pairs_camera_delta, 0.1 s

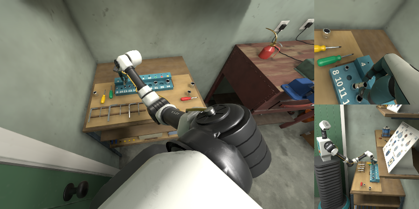R -222 -161 779, -5 64 76, -75 -53 40, 4, tips 15 33 124, 16 58 126, 6 46 63, -10 43 56, -22 41 51. Base. Head -43 55. Camera 658, 0 -57 -82

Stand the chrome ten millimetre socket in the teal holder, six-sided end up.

position x=-30 y=+13 z=+15 rotation rx=-0.6 ry=-4.2 rz=-2.6 grip=-4 thumb thumb_x=+1 thumb_y=+9 thumb_z=-3 index index_x=+1 index_y=-8 index_z=-2 middle middle_x=+0 middle_y=+0 middle_z=+0 ring ring_x=+0 ring_y=+0 ring_z=+0 little little_x=+0 little_y=+0 little_z=+0 | base forward=+0 left=+0 turn_left=+0.0 | head pan=+0.1 tilt=-0.1
